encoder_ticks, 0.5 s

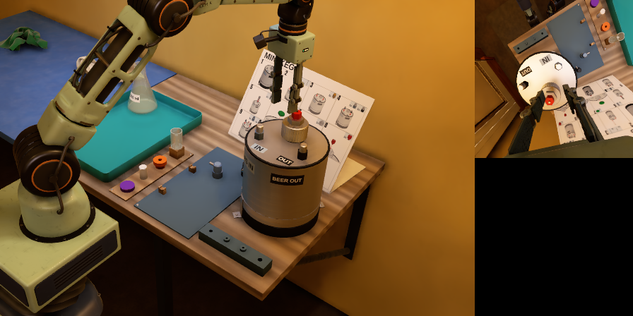R joints 26 37 16 66 -10 78 2, 592 -174 1127, 0 0 -100, 24 97 0, 46. Torso joints 400. Base. Camera -428 -765 1813, 65 46 -60, 60 -79 5
2349,2464,2231,2803,1937,2938,2076,46,400,0,0,2048

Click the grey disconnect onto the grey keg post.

2295,2322,2201,3040,1983,2835,2347,46,400,0,0,2048
